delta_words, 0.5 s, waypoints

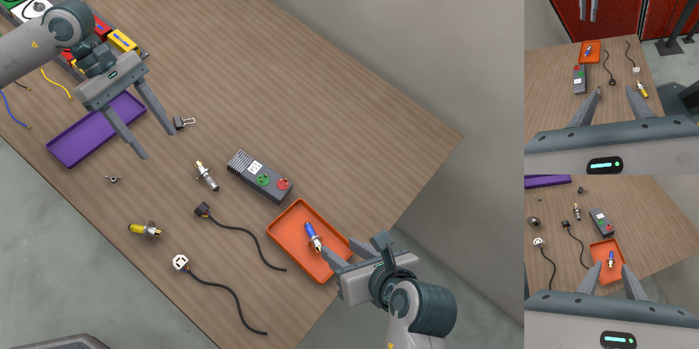R 232 829 292, -19 79 59, 95 0 32, 47. L -129 807 495, 55 70 -45, -64 0 -77, 65. Camera 973, 9 88 47, 99 -10 0

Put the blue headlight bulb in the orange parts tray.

R up 7 near 2 tipleft 1 L left 1 away 1 tipaway 0
